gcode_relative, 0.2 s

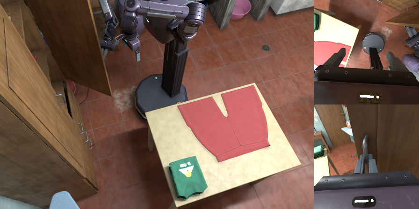R 465 -93 1102, 75 65 -17, 65 -76 0, 10. L 403 186 1403, 0 0 -100, 0 -100 0, 110. Base. Camera 845 953 2505, -30 -35 -89, -80 59 3

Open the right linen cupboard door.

T1 G91 G1 X-1.0 Y-0.4 Z-0.1 A0.0 B0.3 C0.3 S0.0
T2 G91 G1 X0.7 Y0.9 Z-0.3
